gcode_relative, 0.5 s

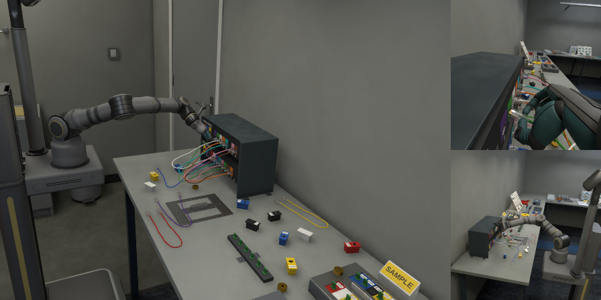R 628 -167 181, 61 -22 -76, -28 -96 6, 2, tips 13 28 91, 15 47 93, 6 38 52. Base. Camera -11 -1476 706, 44 82 -36, 89 -45 5

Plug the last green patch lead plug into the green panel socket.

G91 G1 X2.0 Y-1.9 Z2.3 A-0.1 B0.1 C14.8 S0.0
M100 (thumb) 1.1 8.3 -5.0
M100 (index) 2.3 -7.5 -6.6
